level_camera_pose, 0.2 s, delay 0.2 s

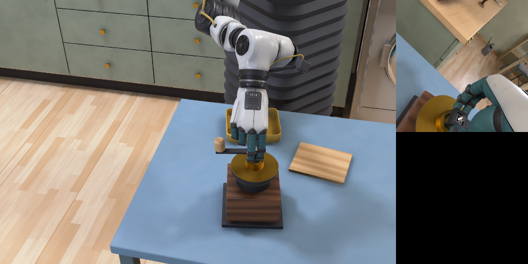R 106 725 869, -3 100 0, -11 -1 -99, 20, tips 15 29 124, 24 63 125, 6 64 125, -10 43 56, -22 42 51. Base. Camera 902, -2 61 79, 100 3 0
R526681467497600500489499401020t500500500i500500500m500500500r500500500l500500500 B500500500

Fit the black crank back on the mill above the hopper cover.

R526681467497600500489499401023t500498500i500502500m500502500l501500500
